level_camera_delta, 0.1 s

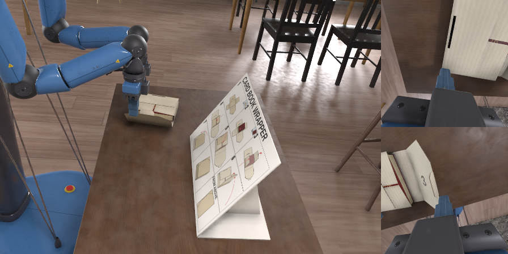R -116 651 973, 1 100 0, -12 0 -99, 0. L -130 706 1205, 1 100 3, -13 4 -99, 0. Base. Camera 749, 6 58 81, 99 -11 0

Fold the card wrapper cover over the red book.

R504494526515499498501 L500506500500500501501 B500500500
